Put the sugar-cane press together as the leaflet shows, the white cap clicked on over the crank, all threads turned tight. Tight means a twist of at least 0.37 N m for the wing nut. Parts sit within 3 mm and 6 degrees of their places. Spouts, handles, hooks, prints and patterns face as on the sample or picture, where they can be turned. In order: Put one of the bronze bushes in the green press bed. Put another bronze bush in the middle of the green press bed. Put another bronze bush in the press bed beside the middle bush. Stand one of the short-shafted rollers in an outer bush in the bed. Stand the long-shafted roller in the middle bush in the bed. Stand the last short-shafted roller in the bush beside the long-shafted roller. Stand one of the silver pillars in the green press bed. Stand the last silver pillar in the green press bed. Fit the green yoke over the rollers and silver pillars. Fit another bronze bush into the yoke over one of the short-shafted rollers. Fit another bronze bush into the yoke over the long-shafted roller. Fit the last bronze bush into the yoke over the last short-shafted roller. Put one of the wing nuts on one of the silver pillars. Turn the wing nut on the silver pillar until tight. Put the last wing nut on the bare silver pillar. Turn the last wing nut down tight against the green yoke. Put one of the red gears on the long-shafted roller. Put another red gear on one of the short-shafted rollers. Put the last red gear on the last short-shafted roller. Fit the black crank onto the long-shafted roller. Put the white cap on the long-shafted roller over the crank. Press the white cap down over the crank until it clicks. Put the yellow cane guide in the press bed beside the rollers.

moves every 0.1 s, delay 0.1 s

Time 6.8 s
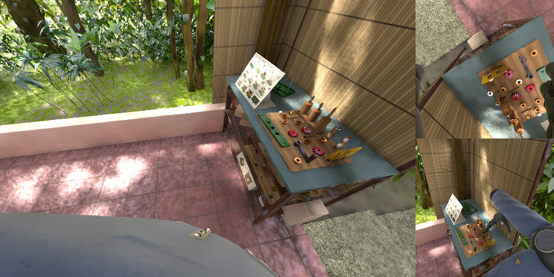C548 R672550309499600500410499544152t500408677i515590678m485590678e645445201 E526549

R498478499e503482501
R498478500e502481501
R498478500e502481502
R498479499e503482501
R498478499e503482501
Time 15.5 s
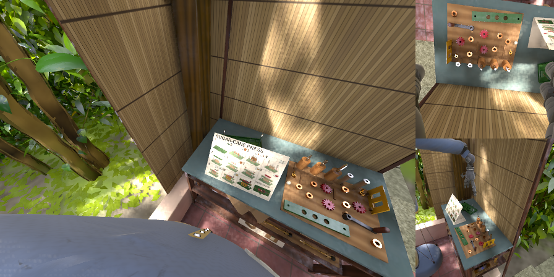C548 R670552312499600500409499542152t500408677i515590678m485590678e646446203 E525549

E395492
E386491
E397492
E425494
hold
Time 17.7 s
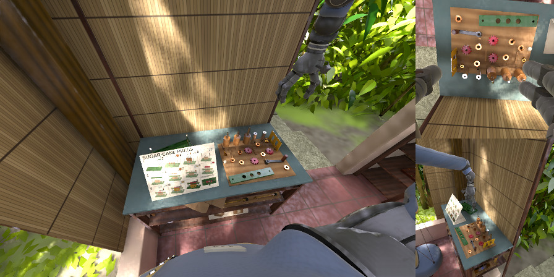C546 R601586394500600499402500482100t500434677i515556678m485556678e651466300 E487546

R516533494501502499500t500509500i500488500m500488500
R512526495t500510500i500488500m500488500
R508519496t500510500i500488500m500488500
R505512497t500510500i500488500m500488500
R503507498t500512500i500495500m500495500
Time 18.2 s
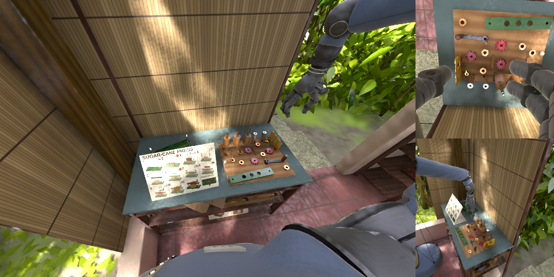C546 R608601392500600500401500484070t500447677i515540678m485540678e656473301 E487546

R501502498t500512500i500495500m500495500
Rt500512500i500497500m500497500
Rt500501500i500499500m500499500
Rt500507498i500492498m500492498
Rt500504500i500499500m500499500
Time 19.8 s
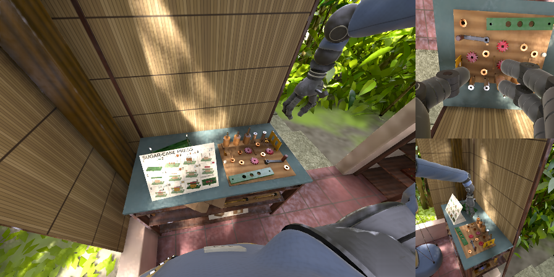C546 R609603392500600500401500485039t500469676i515530678m485530678e657474301 E487546

R503498498
R503497498
R504497498501501500500
R506498497501502500500
R507498496
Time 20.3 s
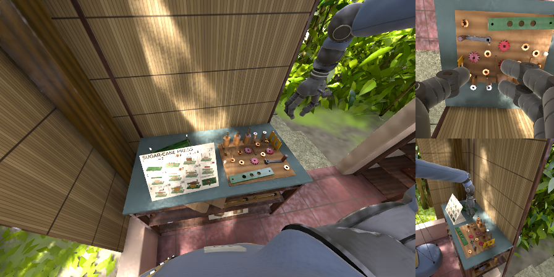C546 R611603392500600501401500486039t500469676i515530678m485530678e658474300 E487546

R508498496501501500500
R509497497501502500500e504502495
R510497497
R510498496501502499500
R511498495501502499500
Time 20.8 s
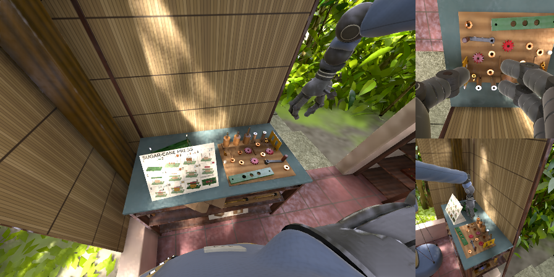C546 R617603391500600502401500489039t500469676i515530678m485530678e661475296 E487546

R512498495501502500500
R513499494501503500500
R514499494501503500500e506504491
R514499494501503500500e505503491
R514498494e507506491
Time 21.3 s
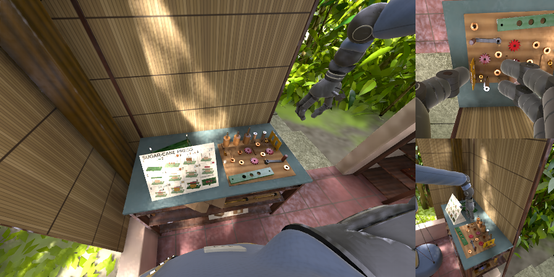C546 R624603389499600504400500494039t500469676i515530678m485530678e664477290 E487546

R514499493501502500500
R515500493501503500500
R516501493501504500500
R516502492501503500500
R516502492501503500500
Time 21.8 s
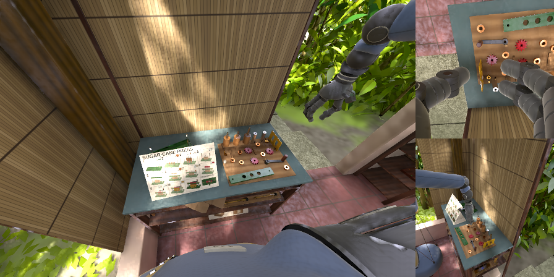C546 R633603386499600506400499499039t500469676i515530678m485530678e669481284 E487546

R515502491501503500500
R515503491501503500500
R515504491500503500500
R515505491500503500500e511514490
R515506490501503500500e512517488
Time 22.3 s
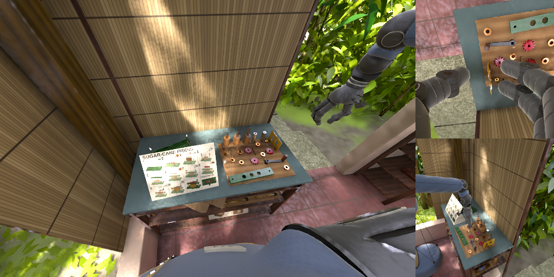C545 R642606382498600507400498505039t500469676i515530678m485530678e673485277 E487546

R515507490501503501500e511516488
R514508490500503501500e510516490
R512508490500503501500e510517491
R511509490500503501500e510517491
R511510490e510518491
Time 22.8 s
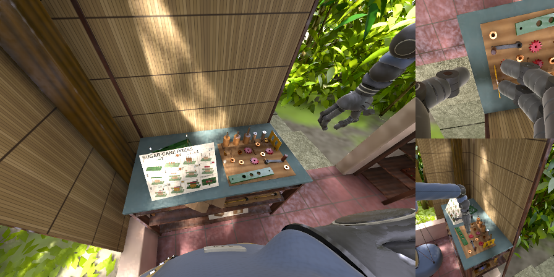C545 R650612377496600508401495511039t500469676i515530678m485530678e680494268 E487546

R510511490500502500500e510519491
R509512491500503501500e509518492
R508513491500503501500e509519492
R507513491500502501500e509521493
R506514491500501501500e509521493
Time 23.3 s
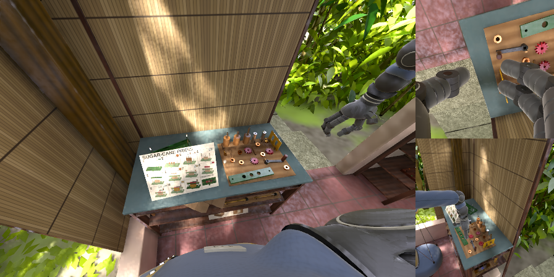C545 R655618373495599508401493515039t500469676i515530678m485530678e684501264 E487546

R505514492500501501500e508521495
R503515493500501502500e508522495
R502515493500501502500e507522497
R501515493499501501500e507522498
R500516494499501501500e506522500
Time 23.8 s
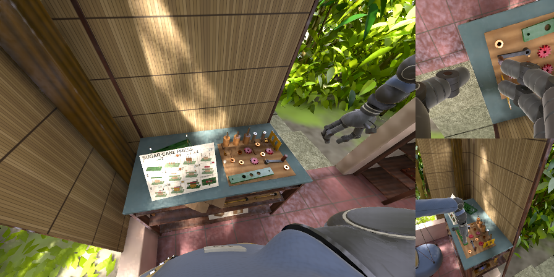C545 R657628370491599508402490517039t500469676i515530678m485530678e688512260 E487546

R499516495e506522499
R498516496500500501500e505521500
R496515496499500502500e505521501
R495516497e504521504
R495516498500500501500e503520504
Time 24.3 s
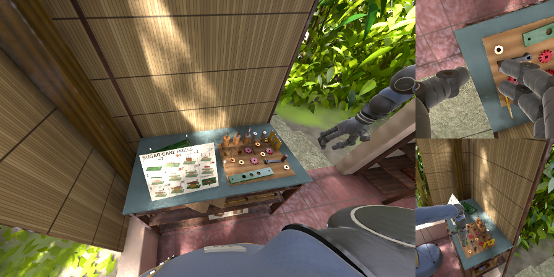C545 R656638368488599507402487517039t500469676i515530678m485530678e691525259 E487546

R494516498499499501500e503519505
R493514498499499501500e503518504
R492514499500499501500e502519505
R492514500500498501500e502518505
R492513501499498500500e502519508
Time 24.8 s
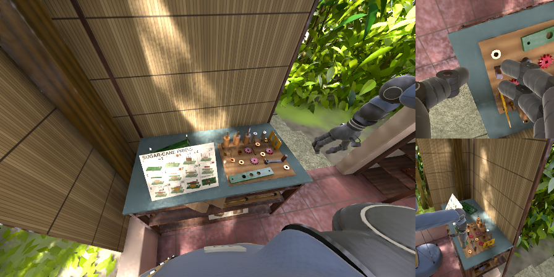C545 R653646368486599506402485516039t500469676i515530678m485530678e692533261 E487546

R490513501499498500500e501518510
R489512502499498501500e501517509
R490511502499498500500e500513510
R490510503500498500500e500514509
R490511502500498500500e500514508
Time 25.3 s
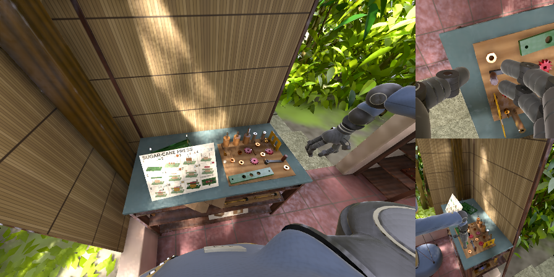C545 R648654370485599503402485512039t500469676i515530678m485530678e693542265 E487546

R490509504500497500500e499511511
R489509503499497500500e498512514
R490507504499497500500e498511513
R490506504500497499500e498509512
R490506504500497499500e499509512
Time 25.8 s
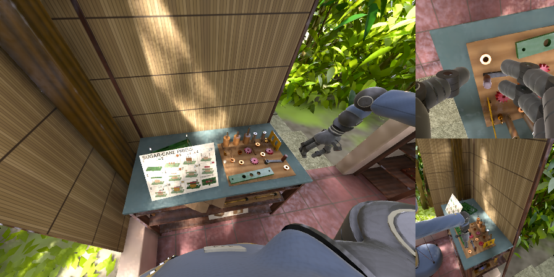C545 R644659372485599502401485507039t500469676i515530678m485530678e692548271 E487546

R490505504500498499500e498508512
R491505504500498499500e498506512
R491504505500497499500e498505513
R492503505500497499500e497505513
R492502505500497499500e497505512
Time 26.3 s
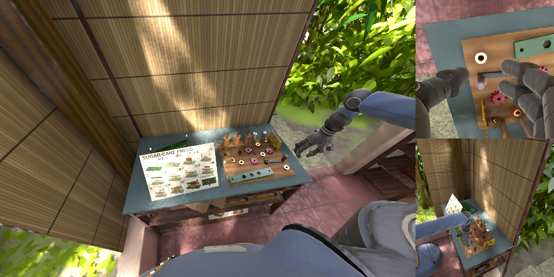C545 R639663375487599501401487502039t500469676i515530678m485530678e691552277 E487546

R492502504500497499500e497504512
R493501504500497498500e497503512
R493501504500497498500e497502511
R493501505500497498500e497502511
R494500505
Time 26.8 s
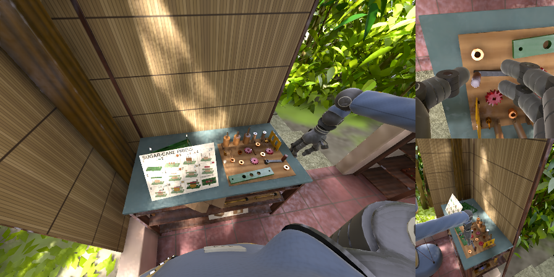C545 R636664378490599500401490496039t500469676i515530678m485530678e690554283 E487546

R495499504500498498500
R496499504501497498500
R496499504
R496498503500498499500
R496498504500498498500e497500510
